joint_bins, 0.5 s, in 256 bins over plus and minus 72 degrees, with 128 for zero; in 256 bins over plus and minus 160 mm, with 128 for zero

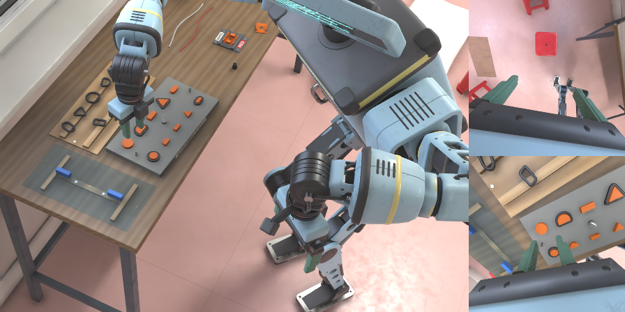R joints 126 38 -104 94 -87 79 -58, 551 -205 86, 0 0 -100, -92 -39 0, 36. L joints 12 123 34 112 122 -87 36, 429 364 306, 0 0 -100, 0 -100 0, 110. Torso joints 337. Base. Camera 919 911 1456, -32 -53 -78, -89 44 7

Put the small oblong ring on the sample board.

126 134 128 107 131 128 66 83 128 128 128 128 128 128 128 255 129 128 128 128
